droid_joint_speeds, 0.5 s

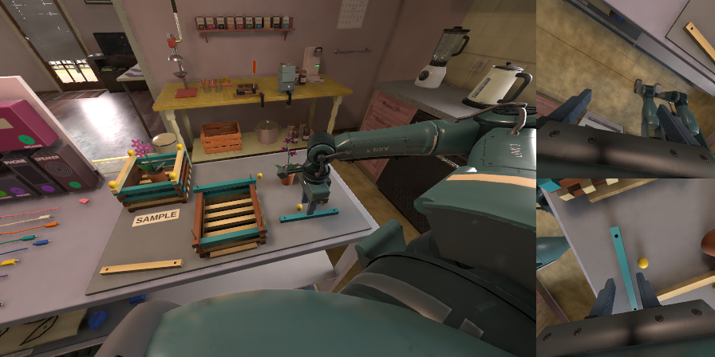R joints 99 80 -115 127 -99 76 -21, 332 -328 75, 0 0 -100, 93 -36 0, 36. L joints 140 92 -130 132 -84 99 -139, 297 358 190, -1 0 -100, -1 -100 0, 110. Torso joints 430. Base. Head -31 43. Camera 100 -43 513, 62 -38 -68, -52 -85 0

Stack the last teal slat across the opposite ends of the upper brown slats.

[-0.15, -0.08, -0.11, -0.08, -0.16, -0.21, 0.04, 0.67, -0.01, 0.01, -0.01, 0.00, -0.02, -0.01, 0.00, 0.00, 0.006, 0.000, 0.000, 0.000, 0.00, 0.00]
